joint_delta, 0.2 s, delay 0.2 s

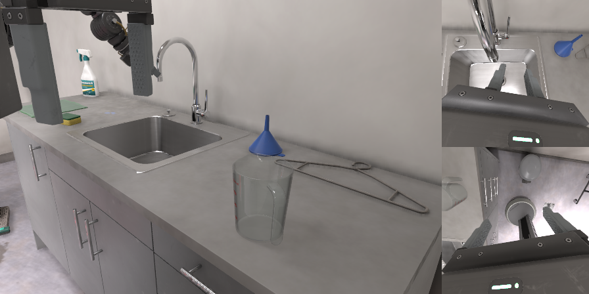R joints 145 28 -129 115 -62 39 -165, 460 -241 1254, 0 0 -100, -42 -91 0, 110. L joints 27 122 -44 139 -40 -31 -31, 353 598 1159, 59 37 -72, 51 -86 -3, 40. Torso joints 831. Camera 566 -544 1317, 2 93 -36, 100 -2 1

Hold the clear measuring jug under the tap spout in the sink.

R499499500499500500499500 L491417546528501504360500
